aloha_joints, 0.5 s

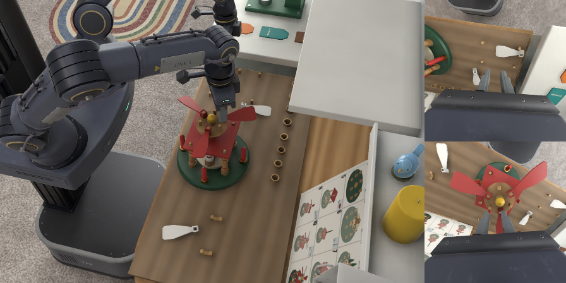R joints -14 44 23 82 -35 72 21, 489 -8 235, 1 0 -100, -46 89 0, 26. L joints 23 23 10 109 -24 43 5, 432 297 146, 8 -11 -99, -3 99 -11, 22. Torso joints 452. Base. Camera 672 -711 1106, -17 56 -81, 97 25 -3
[0.396, 0.408, 0.180, 1.903, -0.425, 0.746, 0.084, 0.20, -0.251, 0.760, 0.403, 1.432, -0.604, 1.253, 0.362, 0.24, 0.452, 0.000, 0.000, 0.000]

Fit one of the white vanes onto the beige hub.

[0.397, 0.820, 0.257, 1.518, -0.221, 0.904, 0.062, 0.20, -0.005, 0.498, 0.309, 1.689, -0.580, 1.076, 0.348, 0.24, 0.452, 0.000, 0.000, 0.000]
